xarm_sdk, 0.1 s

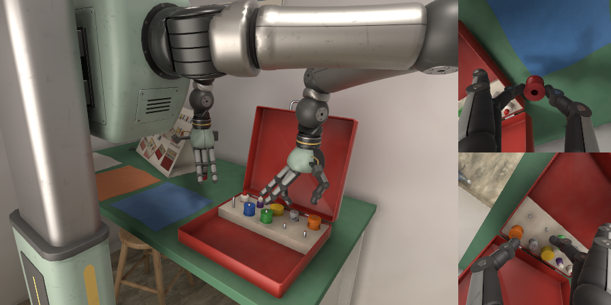R 349 -334 134, 0 0 -100, -70 71 0, 49, tips 0 -34 145, 23 101 131, 0 33 147, -23 101 131. L 337 16 127, 0 1 -100, 56 83 1, 27, tips 0 24 145, 23 -84 143, 0 -21 146, -23 -84 143. Base. Camera -306 -594 481, 75 58 -31, 62 -79 2
right.set_servo_cartesian([348.9, -333.9, 133.6, -179.9, 0.2, -135.6])
right.set_gripper_position(330)
right.move_thumb(0.0, -34.1, 144.8)
right.move_index(23.0, 101.0, 130.6)
right.move_middle(0.0, 32.5, 146.7)
right.move_ring(-23.0, 100.7, 130.9)
left.set_servo_cartesian([337.1, 16.3, 126.9, 179.5, 0.0, 145.9])
left.set_gripper_position(184)
left.move_thumb(0.0, 23.6, 144.8)
left.move_index(23.0, -84.5, 142.8)
left.move_middle(0.0, -21.4, 146.1)
left.move_ring(-23.0, -84.5, 142.8)
base.move(0.0, 0.0, 0.0)

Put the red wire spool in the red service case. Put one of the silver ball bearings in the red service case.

right.set_servo_cartesian([349.1, -331.5, 134.7, -179.7, 0.0, -135.6])
right.set_gripper_position(335)
right.move_thumb(0.0, -34.2, 144.8)
right.move_index(23.0, 103.0, 129.0)
right.move_middle(0.0, 32.8, 146.7)
right.move_ring(-23.0, 102.9, 128.9)
left.set_servo_cartesian([337.1, 19.1, 126.9, 179.6, 0.0, 146.0])
left.set_gripper_position(86)
left.move_thumb(0.0, 16.2, 142.8)
left.move_index(23.0, -88.8, 139.8)
left.move_middle(0.0, -9.8, 142.6)
left.move_ring(-23.0, -88.8, 139.8)
base.move(0.0, -23.8, 0.0)
